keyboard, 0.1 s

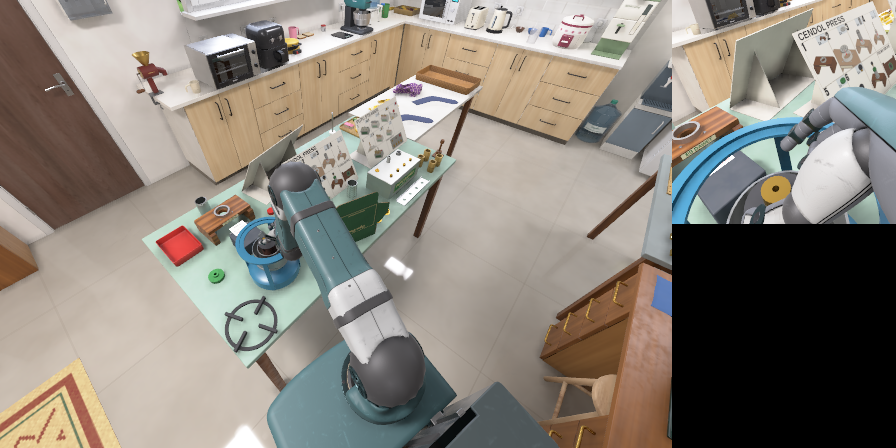R -264 812 653, -73 65 21, 27 0 96, 41, tips 15 8 125, 15 86 126, 7 43 75. Base. Camera 1063, 0 76 66, 100 0 0

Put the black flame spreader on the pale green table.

-
